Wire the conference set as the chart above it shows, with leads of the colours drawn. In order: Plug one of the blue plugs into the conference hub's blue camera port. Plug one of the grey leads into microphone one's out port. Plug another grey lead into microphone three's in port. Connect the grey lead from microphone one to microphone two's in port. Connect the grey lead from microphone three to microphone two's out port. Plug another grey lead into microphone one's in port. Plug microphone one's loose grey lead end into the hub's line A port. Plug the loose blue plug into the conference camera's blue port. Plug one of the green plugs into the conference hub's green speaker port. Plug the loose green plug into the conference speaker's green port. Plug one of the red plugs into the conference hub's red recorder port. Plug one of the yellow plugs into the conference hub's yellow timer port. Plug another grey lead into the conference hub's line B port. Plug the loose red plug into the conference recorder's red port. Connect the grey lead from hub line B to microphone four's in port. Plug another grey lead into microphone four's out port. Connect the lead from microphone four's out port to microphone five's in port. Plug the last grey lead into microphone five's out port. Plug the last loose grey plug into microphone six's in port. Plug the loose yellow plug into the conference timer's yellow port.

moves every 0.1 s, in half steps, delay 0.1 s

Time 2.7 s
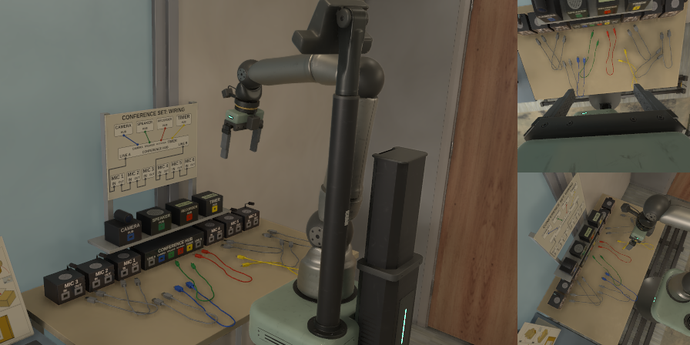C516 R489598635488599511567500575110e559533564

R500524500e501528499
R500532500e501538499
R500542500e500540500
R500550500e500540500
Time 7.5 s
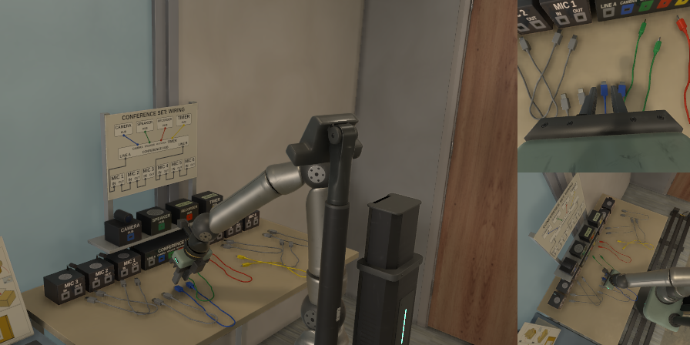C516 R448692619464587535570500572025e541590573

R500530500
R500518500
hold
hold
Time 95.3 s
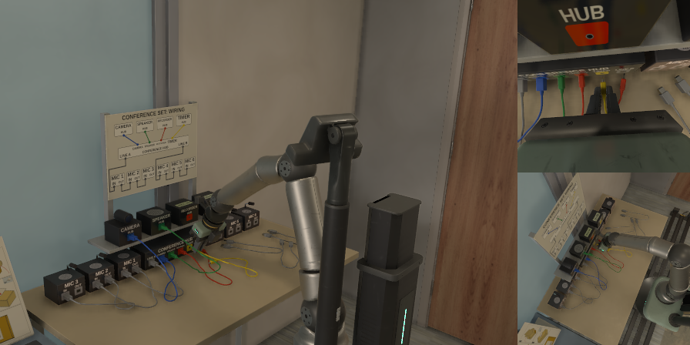C516 R454694678462587532565500576009e529596601

hold
hold
R497500503
R492498506
R490500507
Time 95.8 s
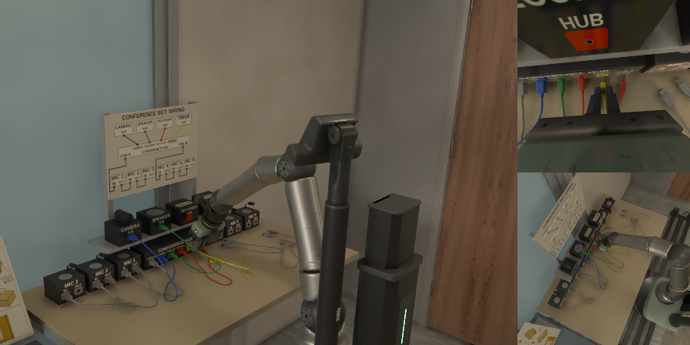C516 R454694679462587532565500576009e528597602

R489500509
R489500509
R488500510
R483502515504500504500
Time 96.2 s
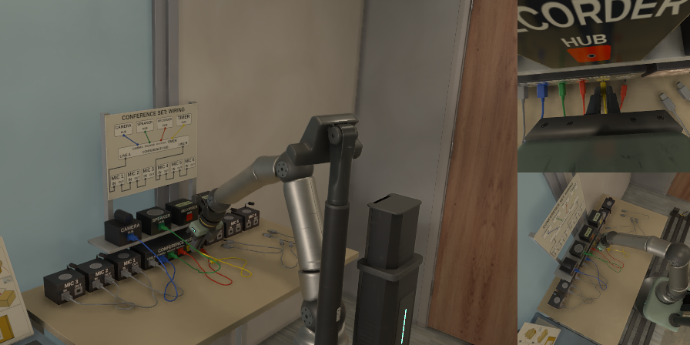C516 R452694680463587532565501576009e527597603

R476502519506500506500
R478502518506500506500
R474502522
hold
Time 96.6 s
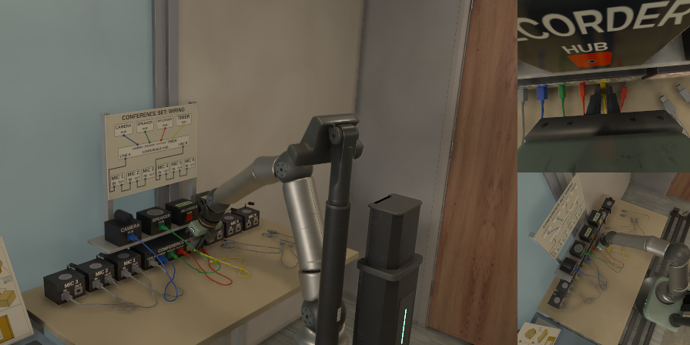C516 R451694681462587532565500576009e526598604

R474502522507500507500
hold
hold
R488500510504500504500
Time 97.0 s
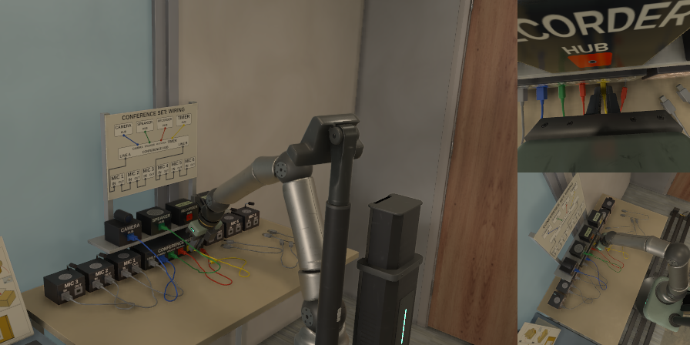C516 R451694681463587532565500576009e526598604

R500498500501500501500
R503498497500500500500
hold
hold
R500500500
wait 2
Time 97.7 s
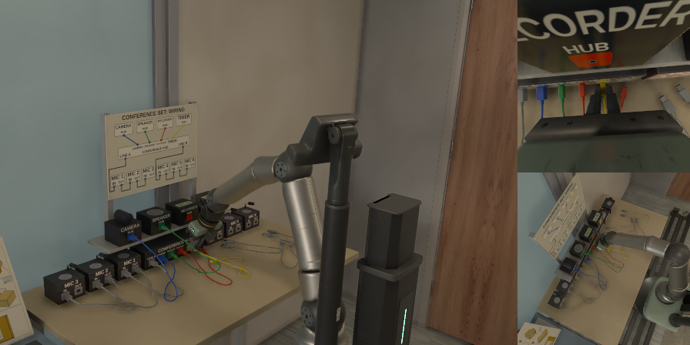C516 R451694681463587532565500576009e526598604

hold
R500500500500500500512
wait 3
R501498499
R507486498500504500500
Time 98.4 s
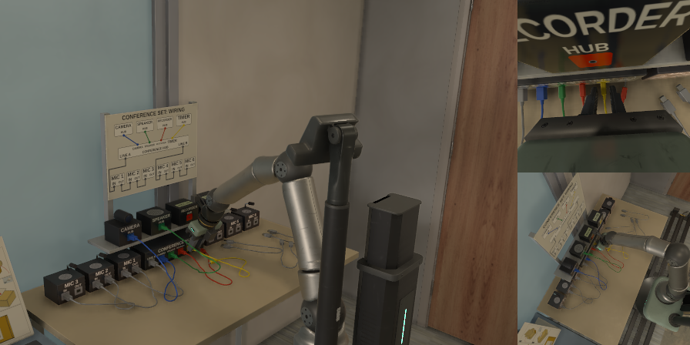C516 R451694681463587532565500576021e526598604

R517474500500510500500
R521476509500518500500
R523490522500526500500
R525500529500526500500
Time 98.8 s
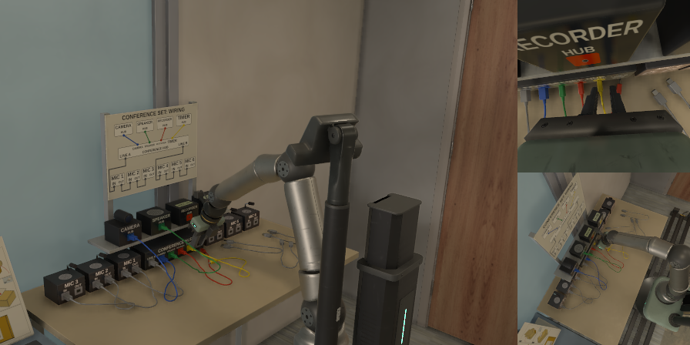C516 R454690681465587535571500571021e527596600

R525500529500520500500
R516500521500512500500
hold
R501502501
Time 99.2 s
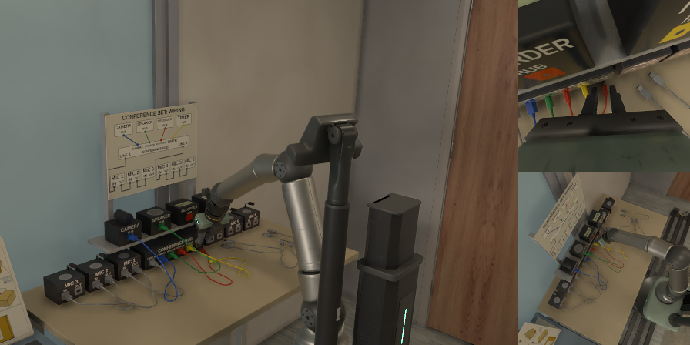C516 R459689687471587540581500559021e526597600

hold
R500502500500500500490
R506510506
R512524514
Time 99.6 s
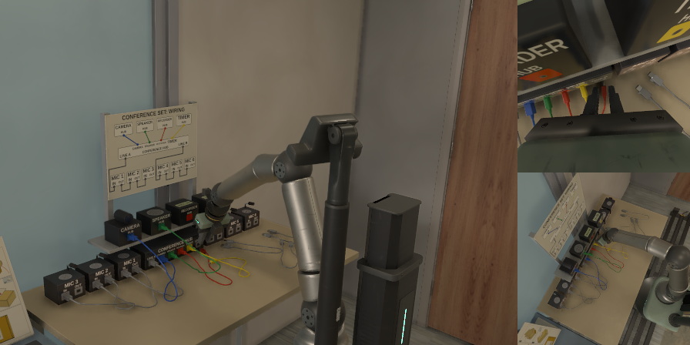C516 R459690687471587540581500559011e526597600

R512532514
R506530508
R512518511
R522506518
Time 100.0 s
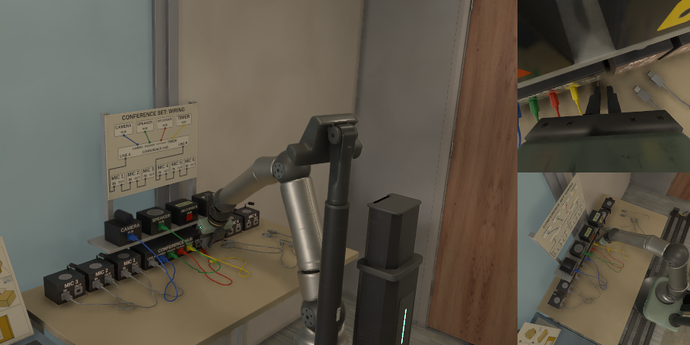C516 R462696689471587540581500559011e525598604

R533506526
R537506527501500499500
R526488519
R509466508
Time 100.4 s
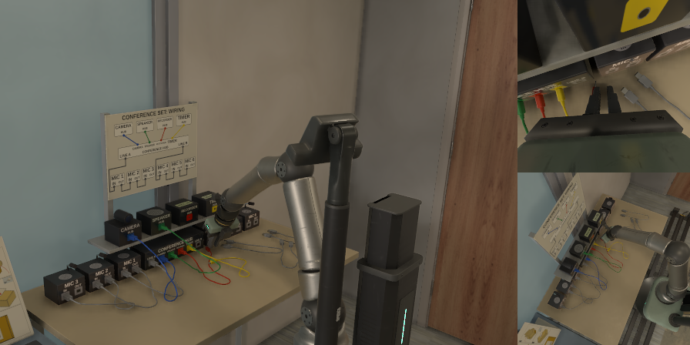C516 R468696694470587540581500559011e528598606

R500466500500500500500
hold
R500498500
hold
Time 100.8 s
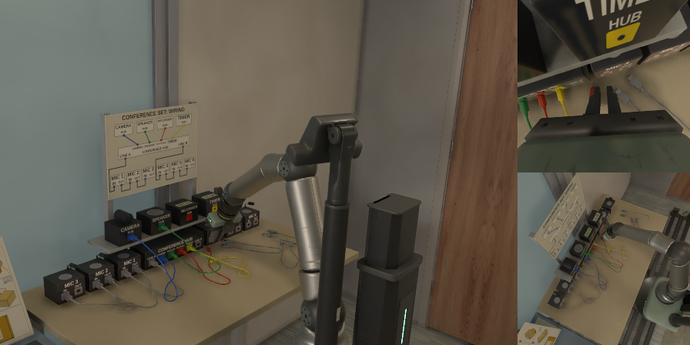C516 R469691695471587540581500559011e529597604

hold
R491502495500512500500
R480506486500528500500
R471508481500534500500
R473510482500532500500
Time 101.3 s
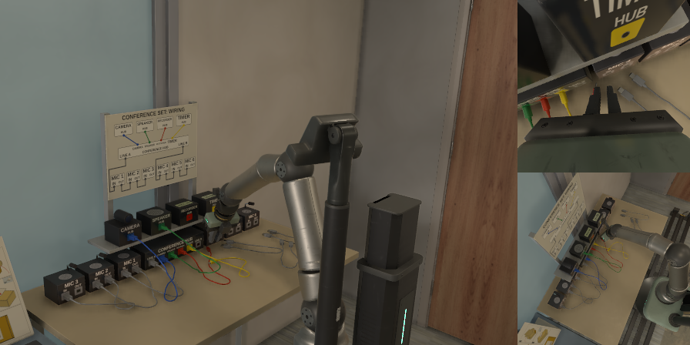C516 R467691693475587543586500550011e526597602

R477518486500522500500
R486528492
R504520504
R522508518
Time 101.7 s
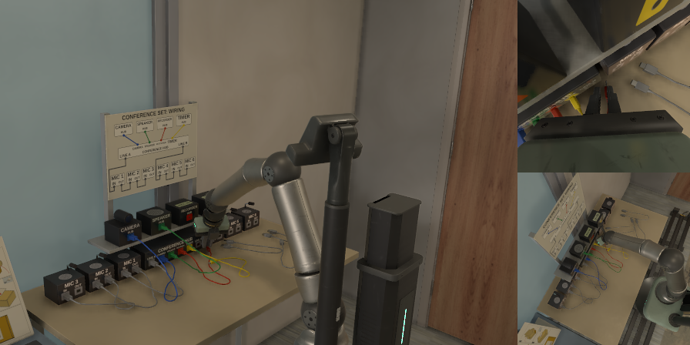C516 R462695690482587546593500535011e518599600

R532506527
R535504530
R523486522
R510462507
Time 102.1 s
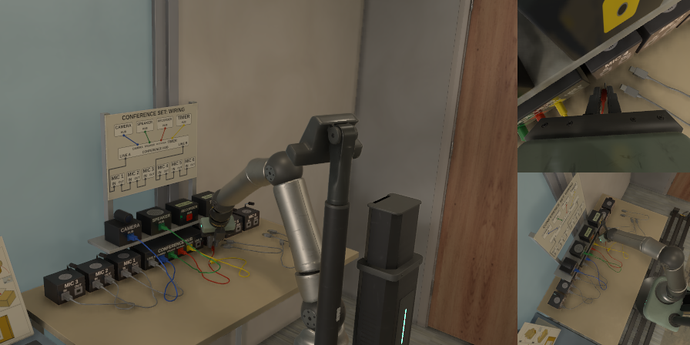C516 R467696695482587546593500536012e520599602

R501468501
R500488500
hold
hold
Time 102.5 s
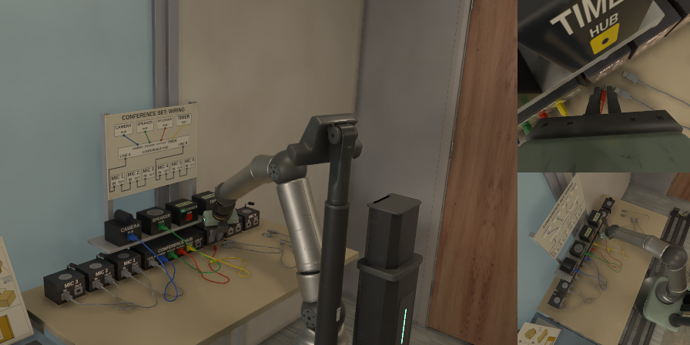C516 R469691696482587546593500536011e523598601

R507490501500492500514
R516480501500482500500
R516484501500472500500
R510494501500466500500
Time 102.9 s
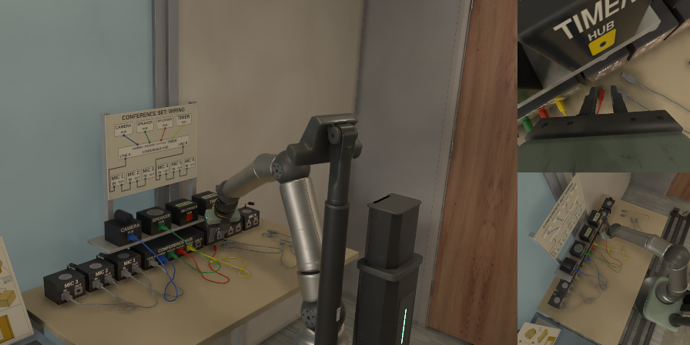C516 R470688696479587545591500542025e526597601

R511498503500464500500
R511498503500462500500
R510500501500462500500
R510502501500462500500
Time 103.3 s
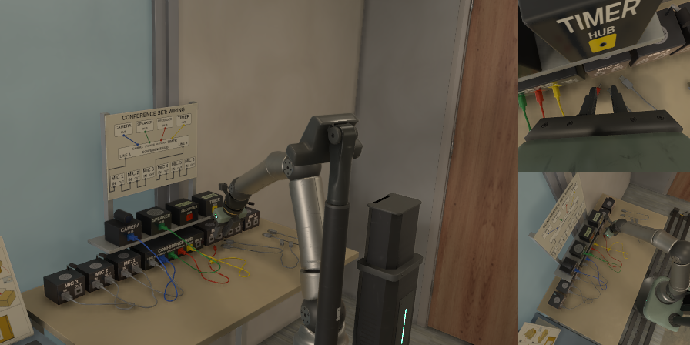C516 R473687697468587538576500565025e533597604

R510502501500462500500
R511502503500464500500
R511502503500464500500
R511504503500462500500
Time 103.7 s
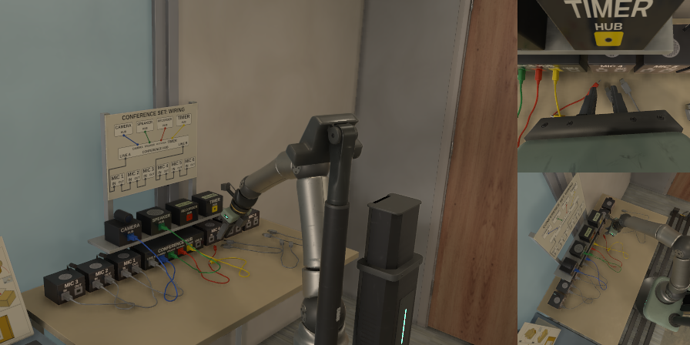C516 R475688697458587527555500584025e539598609

R511504503500462500500
R511504503500464500500
R514506502500468500500
R517506505500474500500
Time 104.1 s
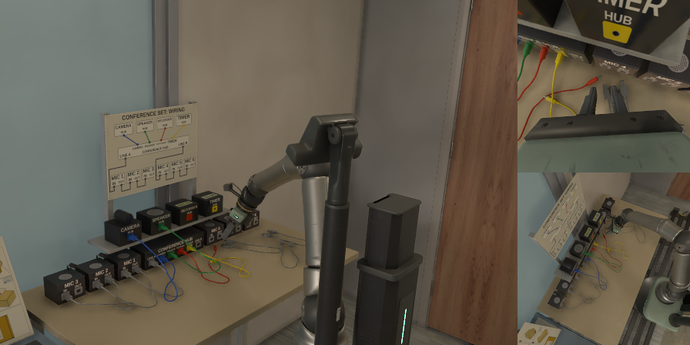C516 R478689697453587515529500596025e543600615

R513504504500484500500
hold
hold
R499520499
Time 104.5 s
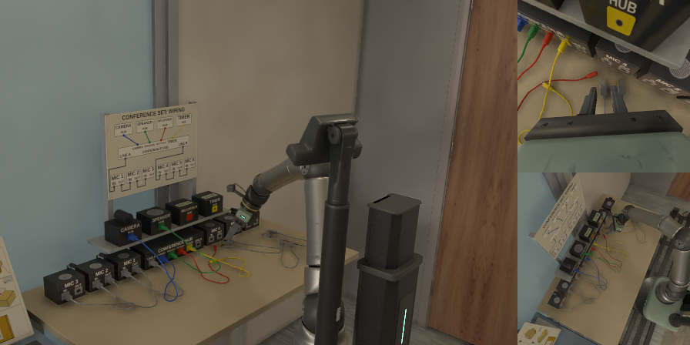C516 R480689698451587508516500599025e545602619

R499538499
R500538500
R501528499
R501518499
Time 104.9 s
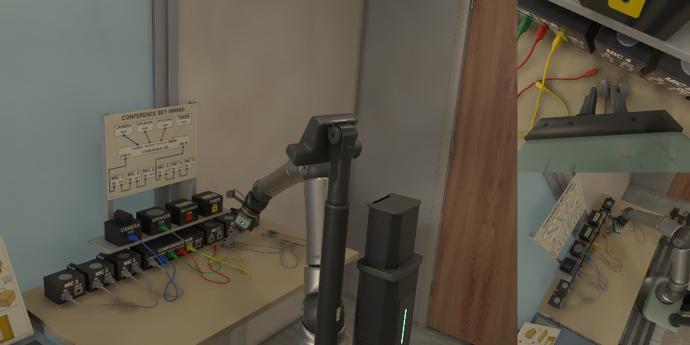C516 R480695698451587508516500599025e545603621

hold
hold
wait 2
R500500500500500500475
hold
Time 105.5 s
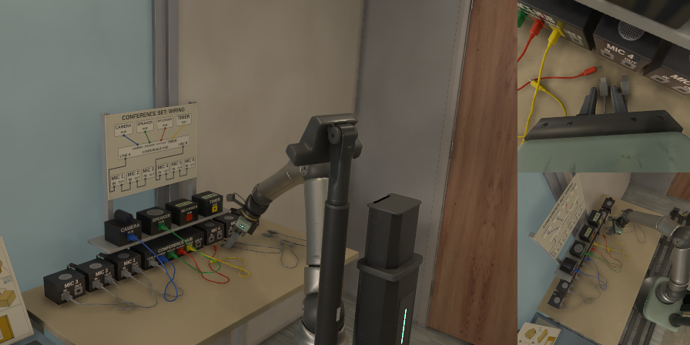C516 R480698698451587508516500599025e545604622

hold
hold
R498490496500504500500
R495474487500510500500
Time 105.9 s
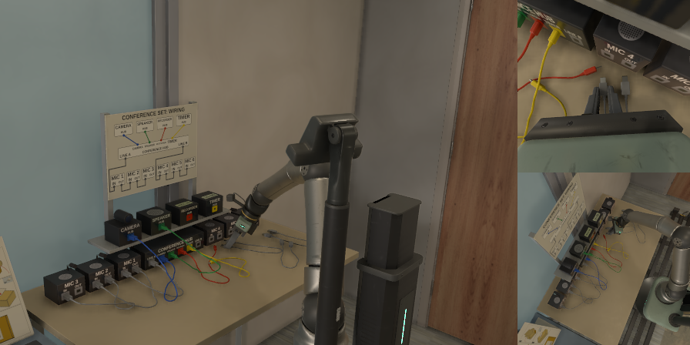C516 R480698697451587508517500599014e545604622

R488468478500520500500
R477478469500528500500
R467490463500532500500
R462496461500534500500
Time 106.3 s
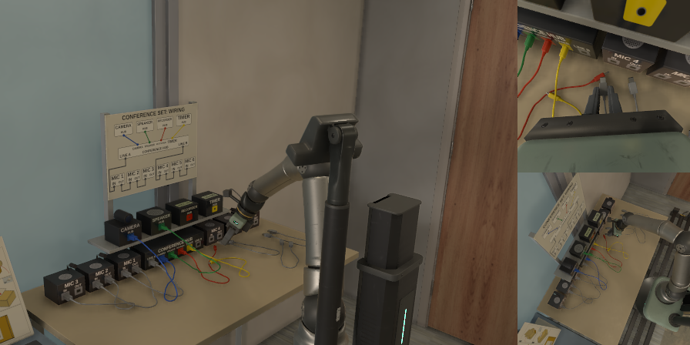C516 R476692692453587517533500594014e543599613

R459500464500534500500
R458502469500534500500
R457504481500532500500
R456508497500526500500
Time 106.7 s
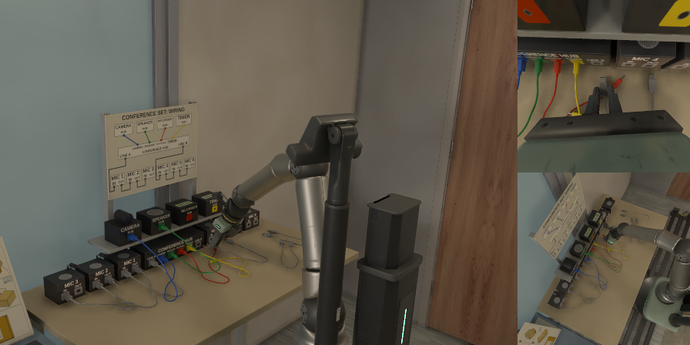C516 R467692685459587528557500582014e537596604

R466510507500518500500
hold
hold
hold
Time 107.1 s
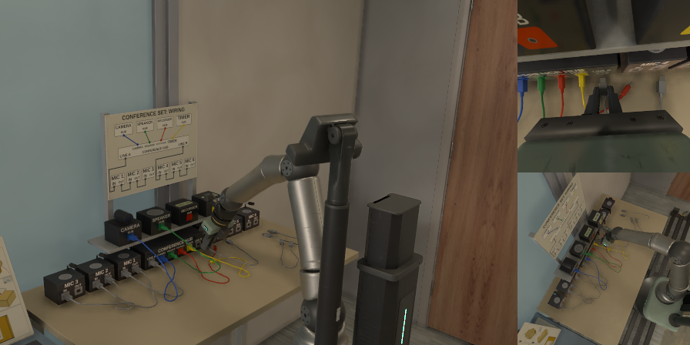C516 R462694685462587533565500576014e531597604

hold
R494500503
R492498506
R490500507
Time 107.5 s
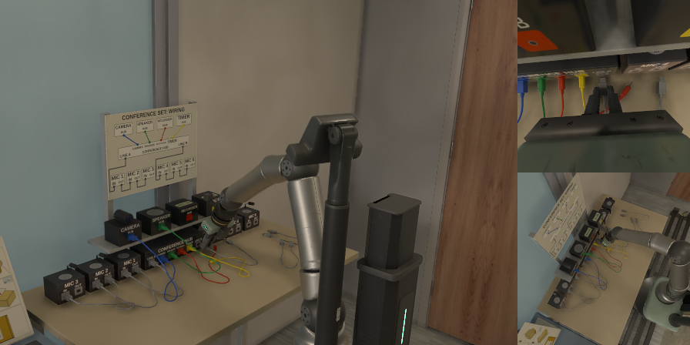C516 R461694686462587533565500576014e531597604

R490500507
R488500510
R486500512500500503500
R481502515503500506500
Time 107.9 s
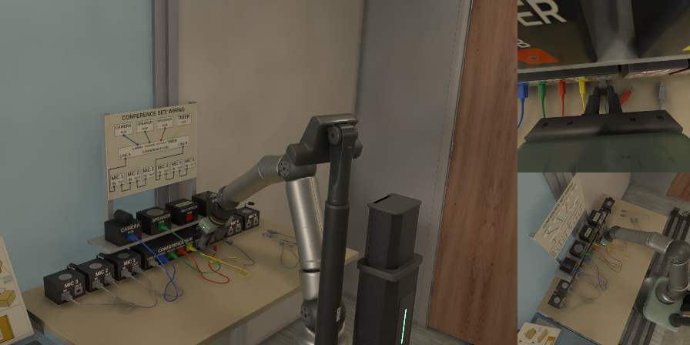C516 R459693687462587532565500576014e529598606

R478502518506502506500
R475502520506502506500
R476502519506500506500
R475502518
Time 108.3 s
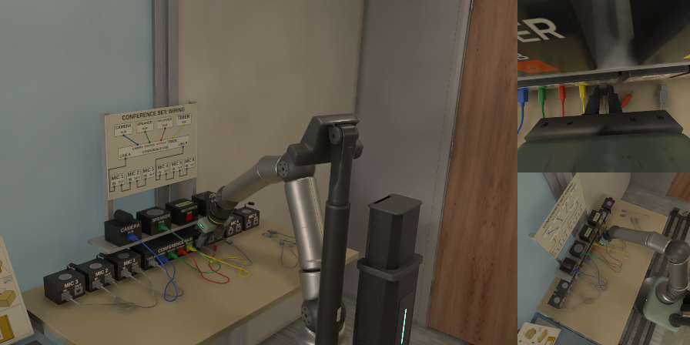C516 R458694689462586533565500576014e528599607

hold
hold
R489502509504500504500
R500500500501500501500
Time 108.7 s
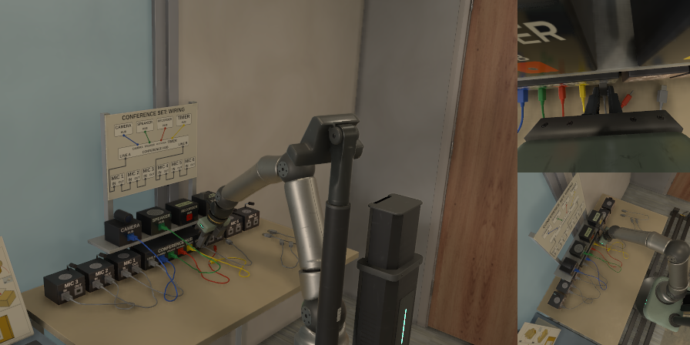C516 R458694689462587533565500576014e528599607

R503500497500500500500
hold
hold
R500500500500500500500
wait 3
R500500500500500500510
R500500500500500500509
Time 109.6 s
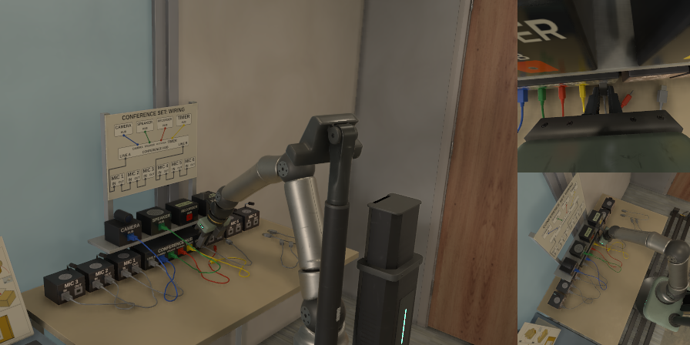C516 R458694689462586533565500576014e528599607

hold
hold
R500498500
R506490497500506500500
R514478494500514500500
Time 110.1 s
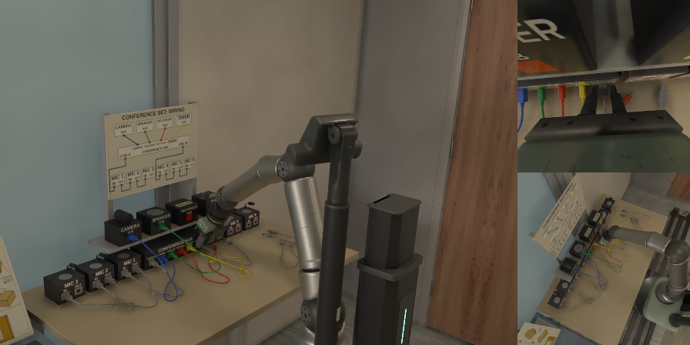C516 R458693689462586533565500576023e528598607

R518478495500524500500
R517488500500532500500
R516494504500536500500
R517498508500538500500
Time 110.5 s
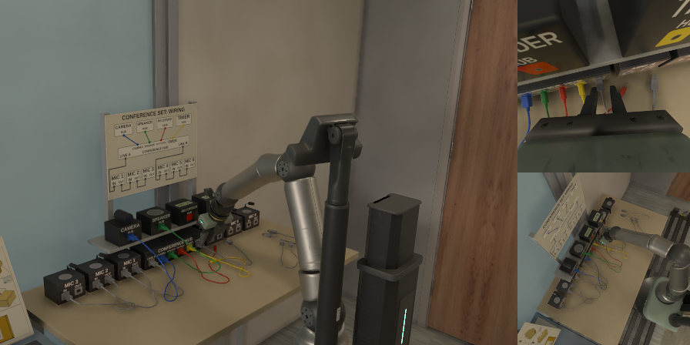C516 R461690688468586539577500563023e527596601

R517500508500538500500
R517500508500536500500
R516500510500536500500
R516502512499536499500
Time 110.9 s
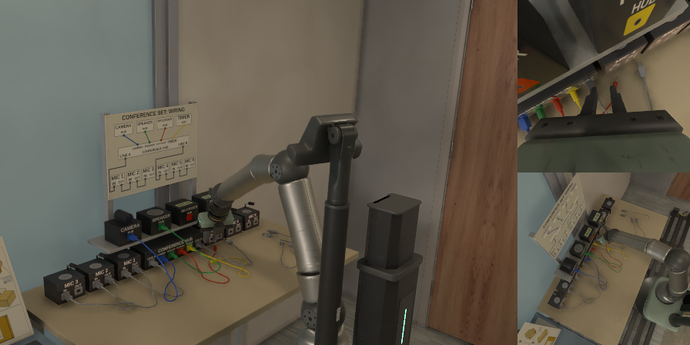C516 R465689689480586546592500539023e523596597

R517502514499532499500
R517500517500528500500
R512500511501518501500
R504502504
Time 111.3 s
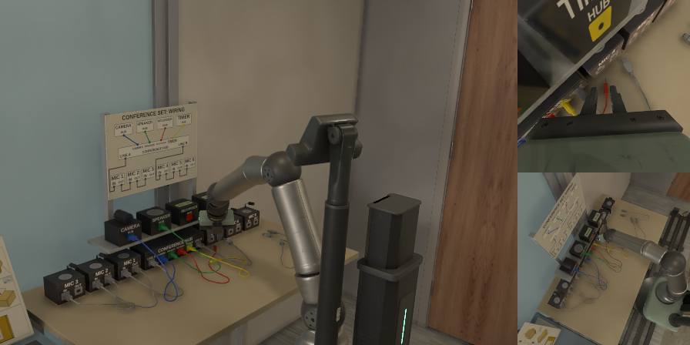C516 R469689692492587549599500515023e518598596

hold
hold
R500518500499498499497
R500536500499496499497
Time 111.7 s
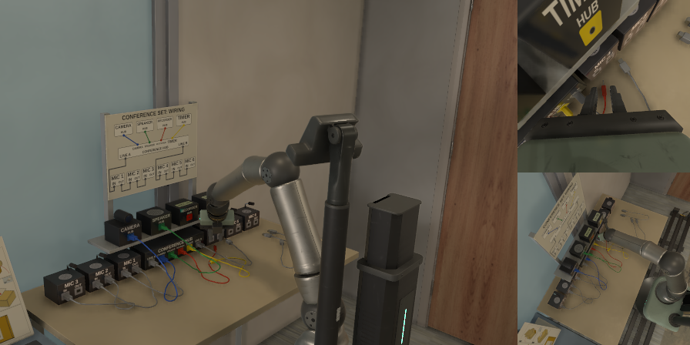C516 R469689693493586550599500512023e517598596

R500538500
R501528499
R501516499
hold
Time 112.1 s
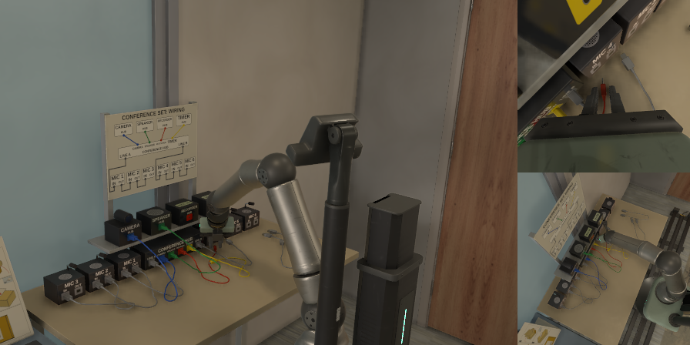C516 R469697693493587549599500514020e515600598

hold
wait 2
R500500500500500500480
hold
hold
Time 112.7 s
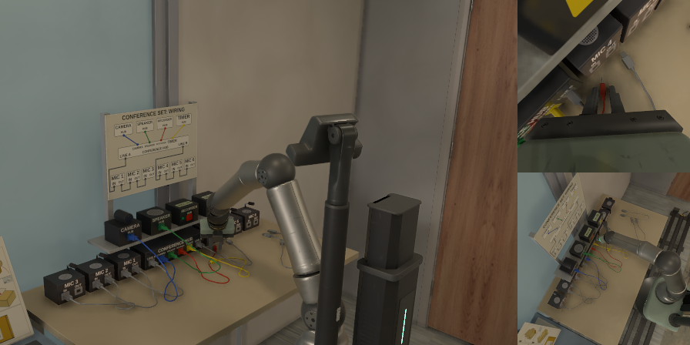C516 R470697693493587549599500514009e515600598

hold
R500496500
R500478494500492500500
R500456486500484500500
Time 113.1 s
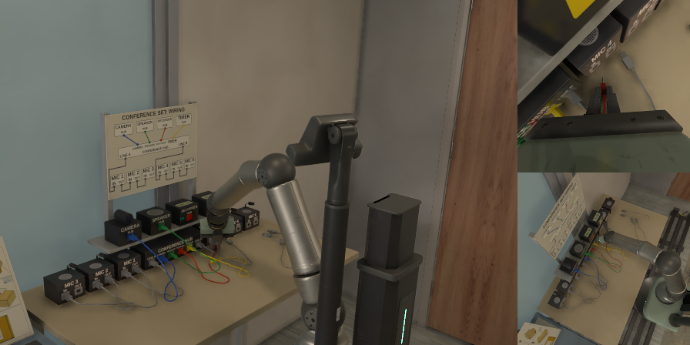C516 R469696693493587549599500515009e515600598

R494446478500476500500
R484448474500468500500
R479448472500464500500
R475448471500464500500
